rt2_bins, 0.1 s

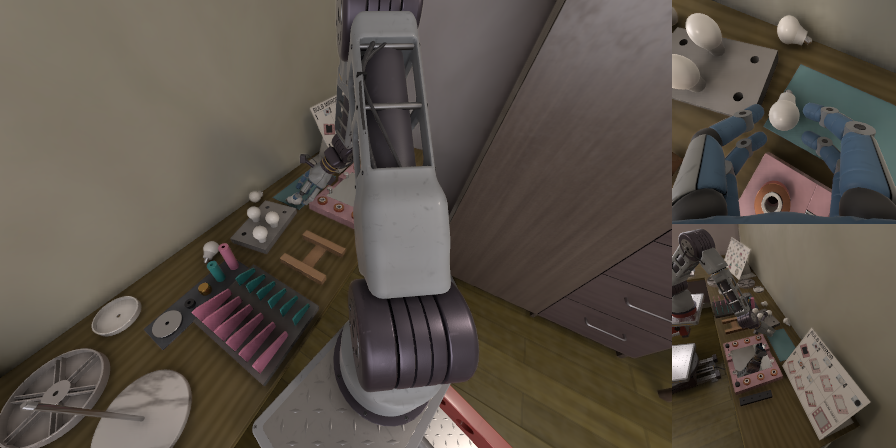R 849 -250 53, 48 43 -76, 67 -75 0, 43, tips 18 -30 147, 18 30 147, -18 29 146, -18 -30 146. Base. Camera 296 132 571, 49 -50 -72, -71 -70 0

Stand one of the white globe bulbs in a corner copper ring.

0 129 129 126 128 128 128 168 128 128 128 128 127 128 128 128 128 128 128 128 128 128 128
